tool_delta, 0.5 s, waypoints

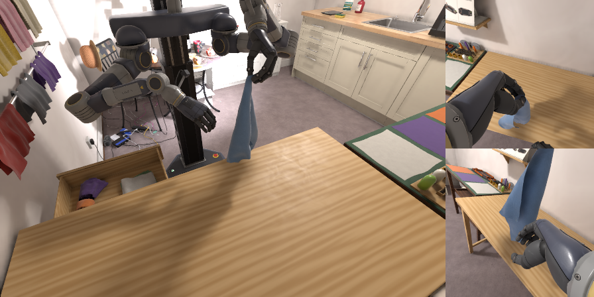R -70 482 681, 36 92 14, 77 -20 -61, 29, tips 15 25 125, 21 69 125, 4 69 125, -13 70 122, -28 72 109. L 81 262 606, -46 76 -46, -81 -14 58, 0, tips 15 -43 122, 20 -56 124, 4 -58 124, -13 -54 122, -28 -56 109. Base. Camera 1449, -2 67 74, 100 3 0

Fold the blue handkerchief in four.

R492524484494516526499t500500500i500500500m500500500r500500500l500500500 L500500500501500500500t501497499i500503499m500500500r500500500l500500500 B500500500
